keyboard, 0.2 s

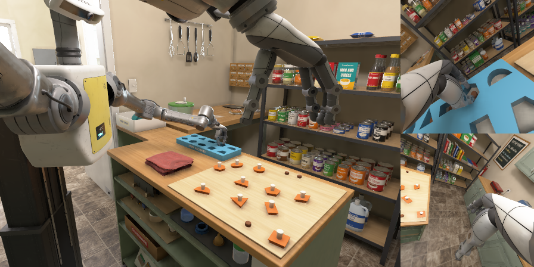R 132 79 373, 0 100 0, 99 0 10, 104, tips 9 -10 133, 25 112 135, 7 113 135, -11 113 131. L 130 468 1370, 4 100 4, -72 6 -69, 9, tips 16 -34 134, 17 -71 136, 7 -47 75, -11 -44 66. Base. Camera 515, 0 28 96, 100 0 0

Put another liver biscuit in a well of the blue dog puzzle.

L> a1 r17 thumb -1 1 0
